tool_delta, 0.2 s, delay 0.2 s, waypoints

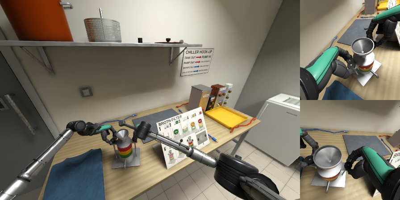R -93 492 439, -34 94 6, 16 -1 99, 17, tips 5 31 122, 24 63 125, 5 63 125, -10 43 56, -22 42 51. L -228 494 426, 33 94 -9, -30 1 -95, 21, tips 16 -28 124, 25 -63 125, 6 -64 125, -10 -43 56, -22 -42 51. Base. Camera 683, 0 46 89, 100 0 0

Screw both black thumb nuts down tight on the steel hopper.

R499502496508500477505t500497500i501502500m500503500r500499500l501500500 L501501493500499500504t500501500i500498500m500498500r500500500l501501501 B500500499
